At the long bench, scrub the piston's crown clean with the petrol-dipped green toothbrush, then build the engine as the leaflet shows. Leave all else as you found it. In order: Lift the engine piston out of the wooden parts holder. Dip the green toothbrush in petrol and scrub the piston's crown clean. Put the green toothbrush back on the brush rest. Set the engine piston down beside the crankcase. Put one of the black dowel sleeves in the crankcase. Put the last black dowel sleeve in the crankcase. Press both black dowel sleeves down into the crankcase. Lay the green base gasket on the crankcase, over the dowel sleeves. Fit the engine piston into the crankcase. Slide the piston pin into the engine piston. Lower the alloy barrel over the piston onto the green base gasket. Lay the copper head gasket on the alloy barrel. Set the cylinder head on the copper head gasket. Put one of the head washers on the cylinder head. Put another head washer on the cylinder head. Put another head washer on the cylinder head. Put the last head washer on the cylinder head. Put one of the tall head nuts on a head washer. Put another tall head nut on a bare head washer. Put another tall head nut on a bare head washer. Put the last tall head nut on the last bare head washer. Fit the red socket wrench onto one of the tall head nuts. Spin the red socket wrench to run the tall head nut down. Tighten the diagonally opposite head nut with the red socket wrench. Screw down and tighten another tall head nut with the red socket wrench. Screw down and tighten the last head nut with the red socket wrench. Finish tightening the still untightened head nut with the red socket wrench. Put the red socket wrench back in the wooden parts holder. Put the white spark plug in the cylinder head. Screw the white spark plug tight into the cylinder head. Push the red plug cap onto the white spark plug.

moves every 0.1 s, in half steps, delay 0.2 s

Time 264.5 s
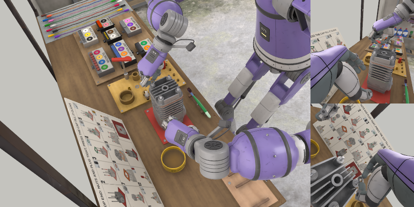C553 R479669399483598512432497426004t517532607i518560608m507544565r490542557e488642482 L506670352514578561591514462049t515485624i524422626m506421625r490459566e593638325

R497508501
R499508502
R499506502
R500504500
R500504500
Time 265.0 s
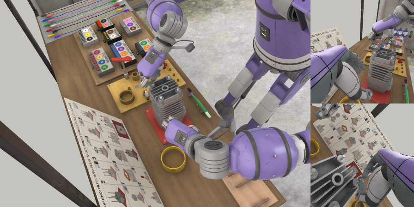C553 R479670399483598512432497426004t517532607i518560608m507544565r490542557e489643483 L506670352514578561591514462049t515485624i524422626m506421625r490459566e593638325

R500506500
R500506500
hold
hold
hold
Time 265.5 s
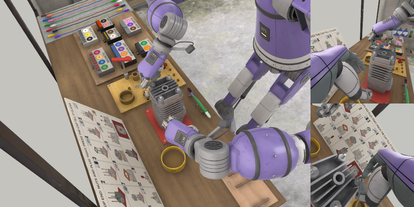C553 R479672399483598512432497426004t518532607i518560608m507544565r490542557e489644483 L506670352514578561591514462049t515485624i524422626m506421625r490459566e593638325

R500508500t500502499i501498499
R500512500t499500500i500499500
R500496500t500499500i500501500
R498478504500502500500t500498500i499502500
R489484521500512500500t500497500i499504500
R478508543498522499500t500495500i499507500m500499505r500499504e500498532
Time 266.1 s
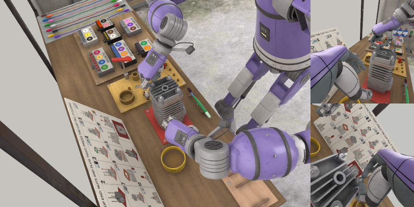C553 R479671399483598512432497427006t517531607i518560608m507544565r490542557e489643483 L506670352514578561591514462049t515485624i524422626m506421625r490459566e593638325

R468538562496532498500m500500506r500499505
R463560569496536498500m500500506r500499506
R464574572496538498500m499500505r500499505
R465576570498538499500
R465578570498540499500
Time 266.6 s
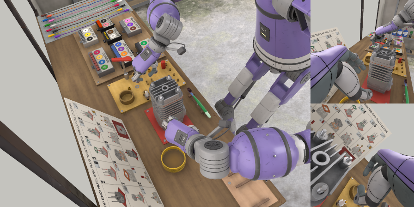C553 R471682415488598513414496449014t517526607i517567608m507544572r490541564e492648496 L506670352514578561591514462049t515485624i524422626m506421625r490459566e593638325

R465578568496540498500m500500501r500500501e522520541
R467580564496538498500
R467580564496538498500
R468580561496538498500
R472574551498534499500
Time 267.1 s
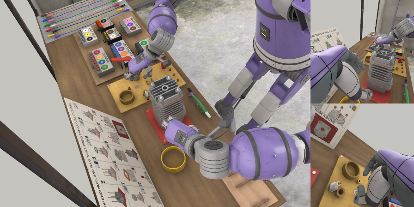C553 R461703433495599513401497484014t517526607i517568608m506543574r490540566e498654506 L506670352514578561591514462049t515485624i524422626m506421625r490459566e593638325

R481560535497526501500
R492540518497516501500
R497522507500508500500
hold
hold
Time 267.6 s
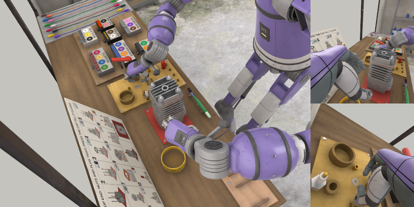C553 R457717442498599512400498505014t517526607i517568608m506543574r490540566e502659508 L506670352514578560591514462049t515485624i524422626m506421625r490459566e593638325

hold
R493508501e496496498
R487518501e497498497
R488526504e500504494
R491530501
R496528500
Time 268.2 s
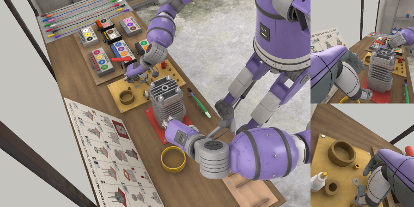C553 R455720442498599513400498505014t517526607i517568608m506543574r490540566e502659507 L506670352514578561591513462049t515485624i524422626m506421625r490459566e593638325

R500520500
R500510500
hold
hold
Rt500505500i500495500
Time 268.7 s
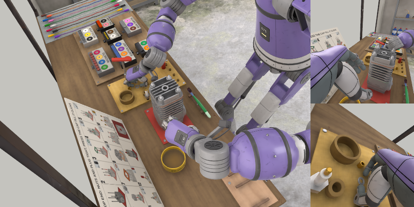C553 R455725442498599513400497505014t517526607i517567608m506543574r490540566e503661506 L506670352514578561591514462049t515485624i524422626m506421625r490459566e593638325

hold
hold
Ri500495500
Rt500501500
Rt500502500i500495500
Rt500503500i500495500
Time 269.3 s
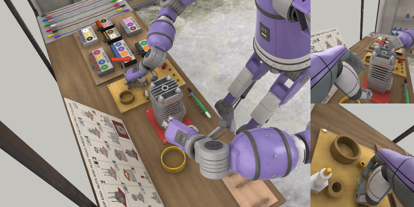C553 R454725442498599513400497505006t517531606i518562608m506543574r490540566e503661506 L506670352514578561591514462049t515485624i524422626m506421625r490459566e593638325

Rt500499500i500499500
Rt501502498i501498498m500500499r500500499
Rt501503498i501497498m500500497r500500497
R502504501t501504498i501496498
Rm500500497r500500497
Rm500500497r500500497
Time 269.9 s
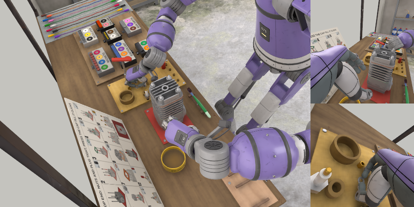C553 R454725442498599513400497505004t518532606i519560607m506543571r490540563e503661506 L506670352514578561591514462049t515485624i524422626m506421625r490459566e593638325

Rm500500497
Rm500500497r500500497
hold
R502498501m500500497r500501497
R502490501
R500482500
